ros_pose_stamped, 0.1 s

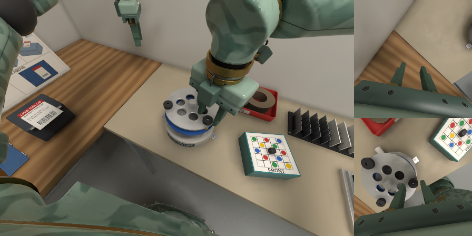R 408 1 147, 0 0 -100, -50 -87 0, 37. L 661 316 167, 1 0 -100, -93 -36 0, 37. Base. Head 17 56. Camera 205 21 408, 54 17 -83, 30 -95 0
right_pose: {position: {x: 0.4075, y: 0.0014, z: 0.1467}, orientation: {x: -0.966, y: 0.257, z: 0.002, w: 0.001}}
right_gripper: {position: 0.0369}
left_pose: {position: {x: 0.6614, y: 0.3163, z: 0.1669}, orientation: {x: -0.824, y: 0.567, z: -0.003, w: 0.001}}
left_gripper: {position: 0.0367}
base: {forward: 0.0000, left: 0.0000, turn_left: 0.000}
head: {pan: 0.302, tilt: 0.972}

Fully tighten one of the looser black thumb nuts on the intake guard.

right_pose: {position: {x: 0.4080, y: 0.0108, z: 0.1627}, orientation: {x: -0.996, y: 0.094, z: 0.002, w: 0.001}}
left_pose: {position: {x: 0.6611, y: 0.3164, z: 0.1670}, orientation: {x: -0.824, y: 0.567, z: -0.003, w: 0.001}}
base: {forward: 0.0000, left: 0.0001, turn_left: 0.000}
